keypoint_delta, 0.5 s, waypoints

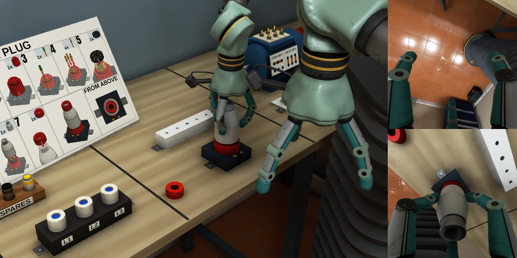R 92 628 1041, 1 100 0, 40 -1 92, 52, tips 0 -35 146, 30 18 146, -28 16 146. L 169 424 589, 0 100 0, -7 0 100, 142, tips 0 82 147, 71 -41 147, -71 -41 147. Camera 729, 1 53 85, 100 -2 0

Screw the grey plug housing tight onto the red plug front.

R501500500471500578525501422t500522492i469483485m529485486 L500500500
